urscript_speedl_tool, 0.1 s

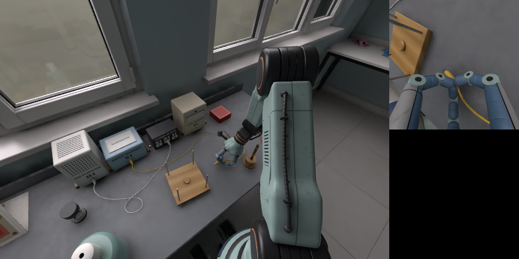R 130 697 423, -48 85 -20, 79 52 32, 2, tips 0 -8 129, 9 4 132, -9 3 132. Base. Camera 720, 0 74 68, 100 0 0

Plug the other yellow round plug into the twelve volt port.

speedl(in_tool([-0.002, -0.031, -0.049, 0.00, 0.00, 0.00]), a=5)
rq_move(255)
set_thumb([0.000, 0.000, 0.000])
set_index([0.000, 0.000, 0.000])
set_middle([0.008, -0.005, -0.009])
set_base([0.000, 0.000, 0.00])
